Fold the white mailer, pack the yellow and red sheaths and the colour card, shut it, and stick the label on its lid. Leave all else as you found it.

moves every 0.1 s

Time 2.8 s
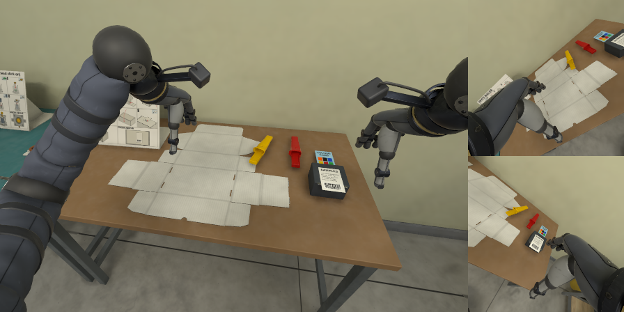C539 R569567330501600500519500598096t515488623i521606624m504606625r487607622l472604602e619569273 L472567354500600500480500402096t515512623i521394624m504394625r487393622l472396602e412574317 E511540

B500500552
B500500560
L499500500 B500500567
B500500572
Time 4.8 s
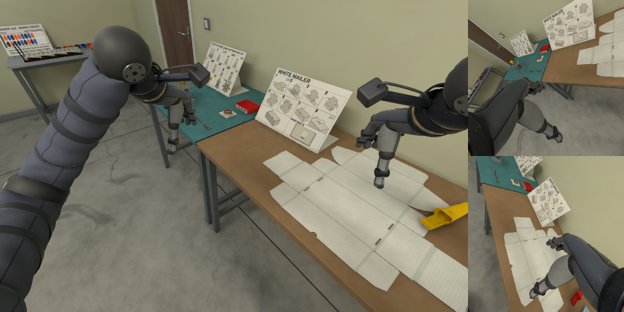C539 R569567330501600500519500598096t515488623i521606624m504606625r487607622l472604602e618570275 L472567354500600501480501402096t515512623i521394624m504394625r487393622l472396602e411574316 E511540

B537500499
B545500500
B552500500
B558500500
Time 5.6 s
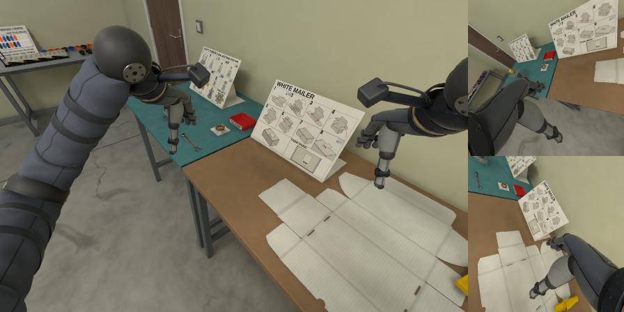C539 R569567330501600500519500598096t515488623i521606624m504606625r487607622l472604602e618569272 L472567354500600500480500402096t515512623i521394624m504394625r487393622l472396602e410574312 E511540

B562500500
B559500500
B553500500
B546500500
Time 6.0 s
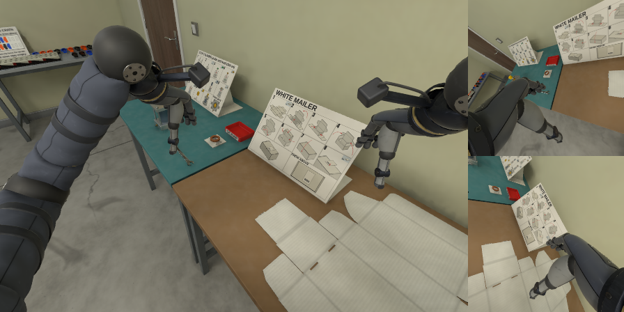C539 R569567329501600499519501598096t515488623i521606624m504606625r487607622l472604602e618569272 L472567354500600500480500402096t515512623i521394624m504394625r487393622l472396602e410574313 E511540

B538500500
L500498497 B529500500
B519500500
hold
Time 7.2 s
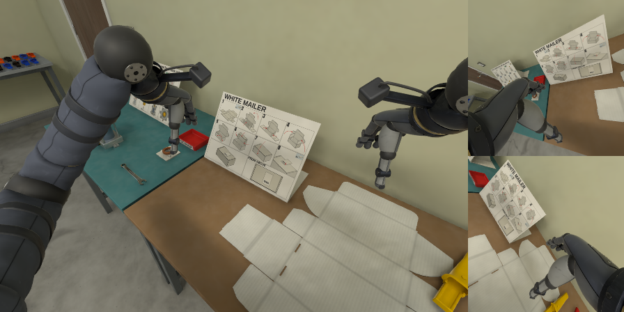C539 R569567329501600500519500598096t515488623i521606624m504606625r487607622l472604602e617569279 L473567354500600500480500402096t515512623i521394624m504394625r487393622l472396602e409574314 E511540

R501500499 B500500426
B500500424
B500500425
L500499499 B500500427
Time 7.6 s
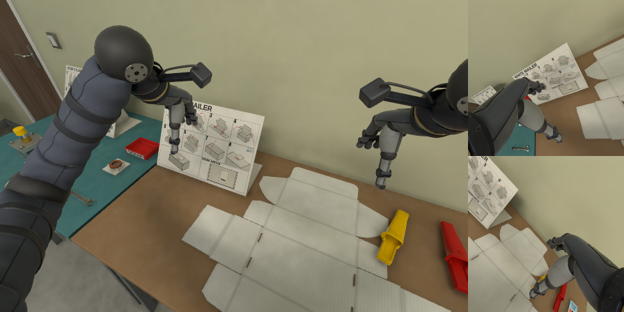C539 R569567329501600500519500598096t515488623i521606624m504606625r487607622l472604602e617570278 L473567354500600500480500402096t515512623i521394624m504394625r487393622l472396602e409574313 E511540

B500500432
B500500438
L499500500 B500500446
B500500456
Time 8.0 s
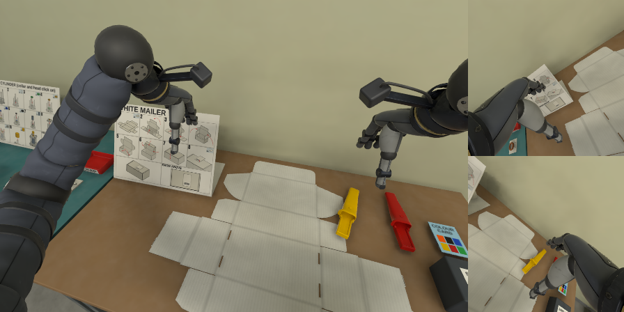C539 R569567329501600500519500598096t515488623i521606624m504606625r487607622l472604602e618570277 L473567354500600500480500402096t515512623i521394624m504394625r487393622l472396602e410574315 E511540

R498499500 B500500467
L498500500 B500500478
B500500490
R498500501 L497500500
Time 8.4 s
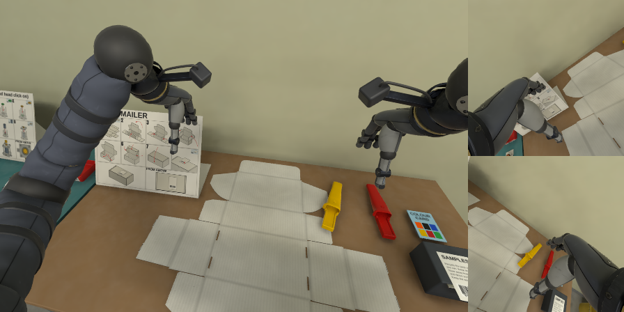C539 R569567329501600500519500598096t515488623i521606624m504606625r487607622l472604602e618569275 L473567354500600500480500402096t515512623i521394624m504394625r487393622l472396602e411574316 E511540

hold
hold
hold
hold
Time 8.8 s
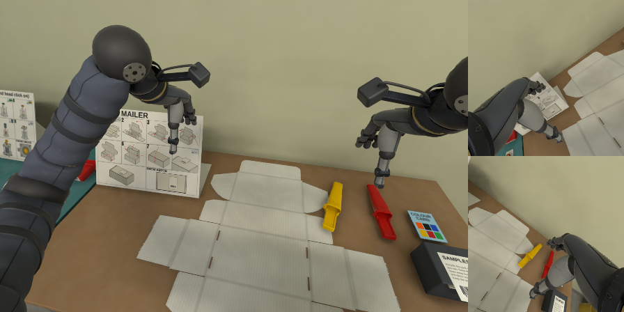C539 R569567330501600500519500598096t515488623i521606624m504606625r487607622l472604602e619569276 L472567354500600500480500402096t515512623i521394624m504394625r487393622l472396602e411574316 E511540

E496505
E481522
E463542
E455551
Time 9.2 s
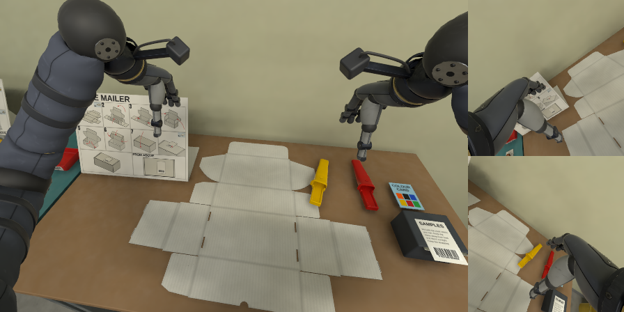C546 R559565337501600500510500600096t515488623i521606624m504606625r487607622l472604602e614567288 L461565352500600500490500401096t515512623i521394624m504394625r487393622l472396602e403572309 E505546

E465539
hold
hold
hold
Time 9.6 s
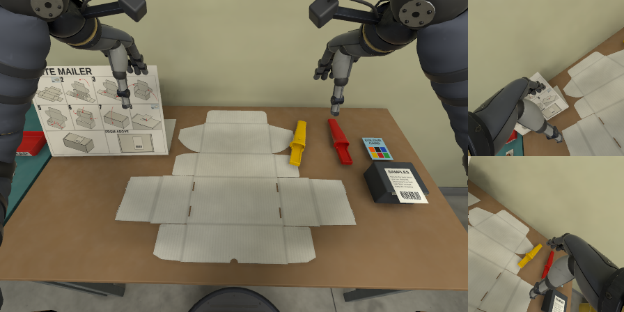C552 R549563343501600500501500600096t515488623i521606624m504606625r487607622l472604602e608565300 L450563350500600500499500400096t515512623i521394624m504394625r487393622l472396602e396570301 E500552

hold
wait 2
R505521516503486498500t500503501i500497501m500497500r500497500l500498501e518504483
R509543532505472496500t500511501i500489501m500488500r500488500l500491504e530515469
R514552537506468495500t500512501i500489501m500488500r500488500e522525470
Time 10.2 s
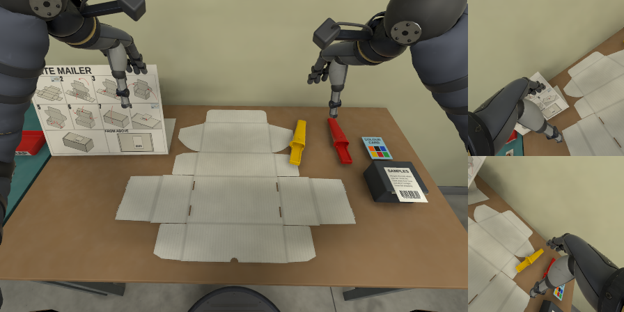C552 R551572351504600503480498598096t515491624i521602625m504603625r487603622l472601604e614568293 L450563350500600500499500400096t515512623i521394624m504394625r487393622l472396602e397570301 E500552

R514552538507467495500t500512500i500488500m500488500r500489500e513528475
R513552538507467496500t500503500i500499500m500499500l501496502e506524481
R512552538507467496500t500515501i500493501m500495500r500495500l501495503
R513552537508467495500t500504500i500499500m500499500
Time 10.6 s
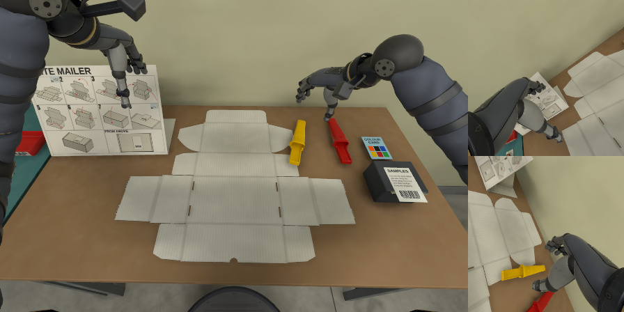C552 R557594367506599515435493575075t515503625i521592626m504593625r488592622l472594607e617578286 L450563350500600500499500400096t515512623i521394624m504394625r487393622l472396602e396570301 E500552

R514552537508467495500t501517500i500491500m500495500
R513551538507468496500t500496499i500501499r500499500
R512548535506470496500t500503500i500499500m500497500
R507531522505481497500t499492500i500502500m500499500
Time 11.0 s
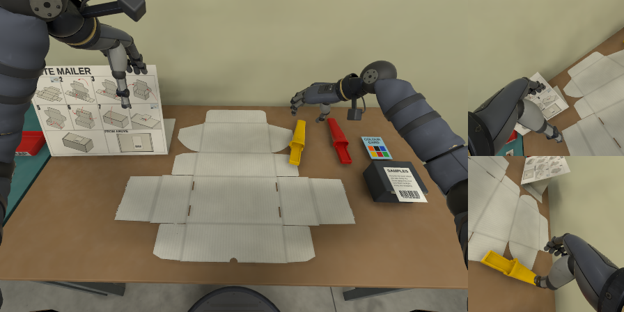C552 R562616384502597526407493535063t515510625i521588626m504589625r488589622l473589609e608583292 L450563350500600500499500400096t515512623i521394624m504394625r487393622l472396602e396570301 E500552

R502510508503493498500t500495500
R501499500
hold
hold
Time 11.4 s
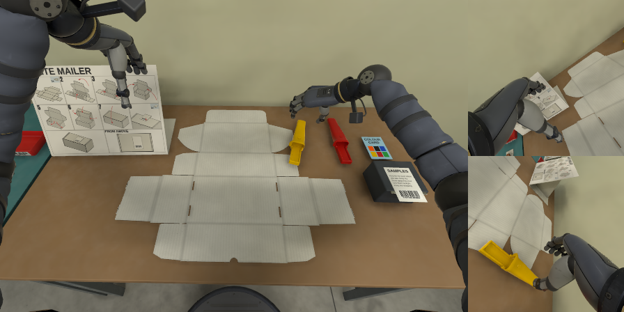C552 R563619386502596528405493529068t515506625i521588626m504588625r488589622l473589609e606584293 L450563350500600500499500400096t515512623i521394624m504394625r487393622l472396602e396570301 E500552

hold
R500525499
R501548498500499500500
R501551497
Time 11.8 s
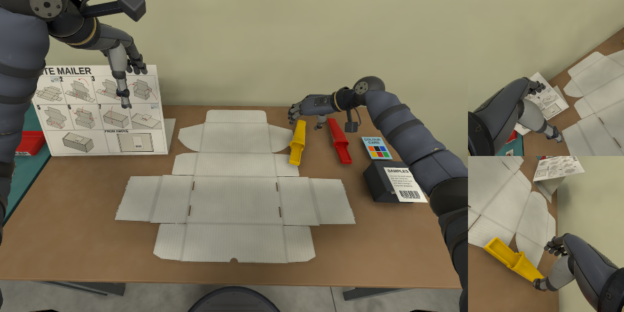C552 R563629386502596528404494529068t515505625i521588626m504588625r488589622l473589609e605588292 L450563350500600500499500400096t515512623i521394624m504394625r487393622l472396602e396570301 E500552

R500542499
R499535499
R500528499
R500516499
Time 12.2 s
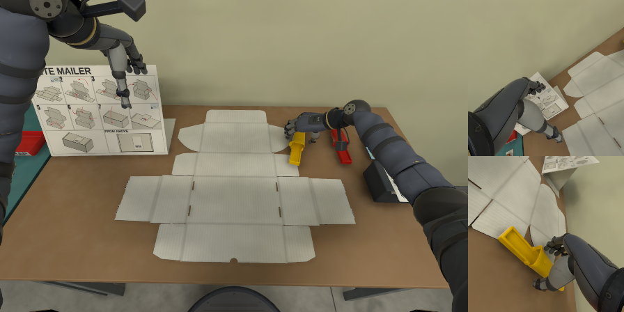C552 R563646385502596528404493528068t515505625i521588626m504588625r488589622l473589609e600594291 L450563350500600500499500400096t515512623i521394624m504394625r487393622l472396602e396570301 E500552

R500505500
hold
hold
Rt500503500i500497500m500496500r500496500l499497500
Rt500504500m500495500r500495500l499497500
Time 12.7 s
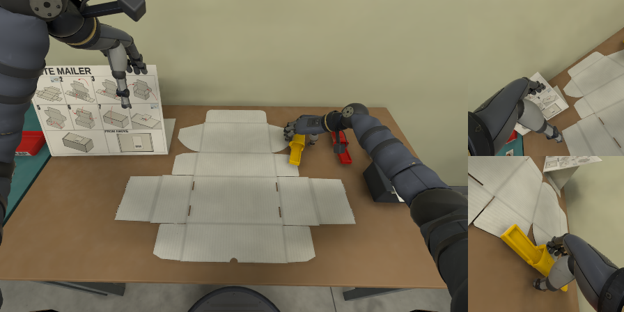C552 R563647385502596528404493528067t515506625i521588626m504588625r488589622l473588609e600594291 L450563350500600500499500400096t515512623i521394624m504394625r487393622l472396602e396570301 E500552

Ri500497500m500495500r500495500l499498500
Rt500504500i500496500m500495500r500495500
Rt500504500m500495500r500495500l499503498
Ri500496500m500495500r500495500l499503498
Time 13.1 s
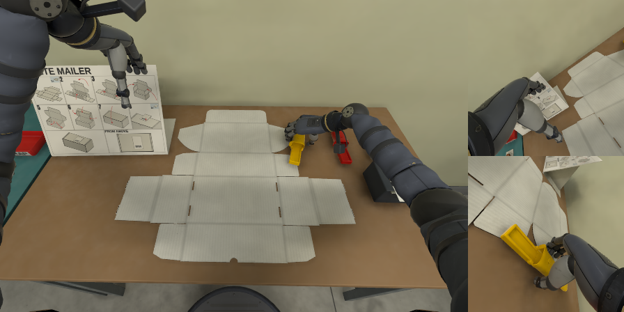C552 R563647385502596528404493528057t515510625i521583626m504581625r488582622l473583611e600594291 L450563350500600500499500400096t515512623i521394624m504394625r487393622l472396602e396570301 E500552

Rt500504500i500496500m500495500r500495500l499508498
Rt500504500i500496500m500495500r500495500
Rt500504500i500495500m500495500r500495500
Rt500504500i500495500m500495500r500495500
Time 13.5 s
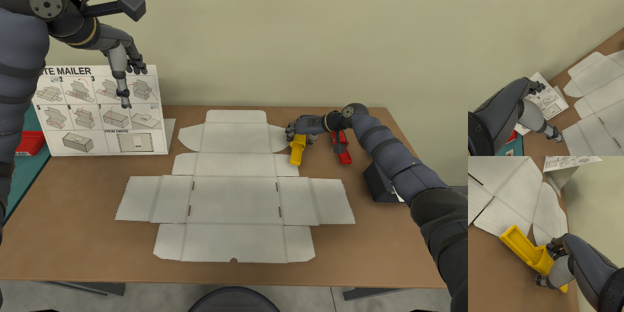C552 R563647385502596528404493528047t515515625i521579626m504575625r488576622l472590609e600594291 L450563350500600500499500400096t515512623i521394624m504394625r487393622l472396602e396570301 E500552

Rt500504500i500494500m500495500r500495500
Rt500499500i500494500m500499500r500495500
Rt500501500i500498500m500499500r500495500
Rt500510499i500496499m500497499
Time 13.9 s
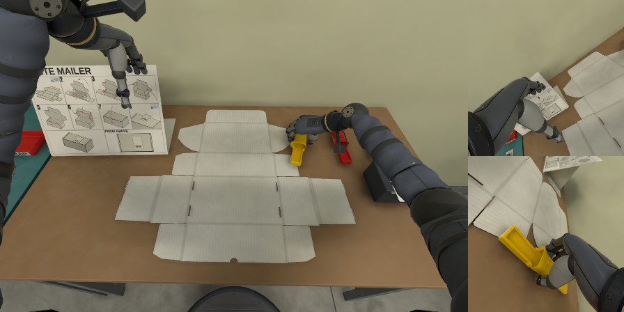C552 R563647385502596528404493528044t515514625i521574626m504573626r488571622l472591609e600594291 L450563350500600500499500400096t515512623i521394624m504394625r487393622l472396602e396570301 E500552

Rt501520496i500493498m500495498r500498499l501499500
Rt501525495i500490498m500494498r500497499
hold
Ri500488497m500493498r500497499l500498501
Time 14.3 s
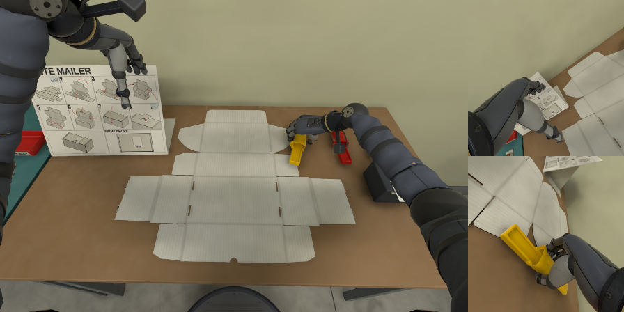C552 R563647385502596528404493528041t516517624i521574626m504572625r487571622l473589609e600594291 L450563350500600500499500400096t515512623i521394624m504394625r487393622l472396602e396570301 E500552

hold
hold
R504490499500498500500l500501500
R511482498500495500500
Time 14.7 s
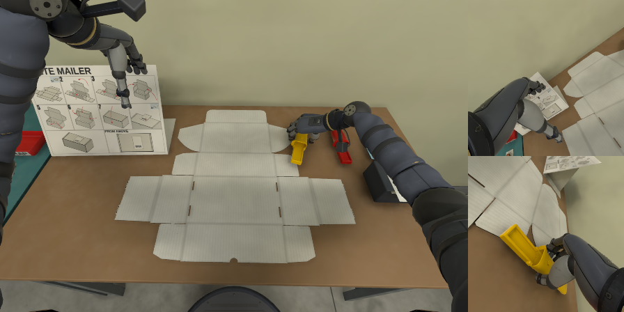C552 R564644385501596529404493526041t516517624i521574625m504572625r487570621l473588610e601594291 L450563350500600500499500400096t515512623i521394624m504394625r487393622l472396602e396570301 E500552

R521486497500490500500
R528496496500486500500
R528504496500486500500
R522507497500489500500
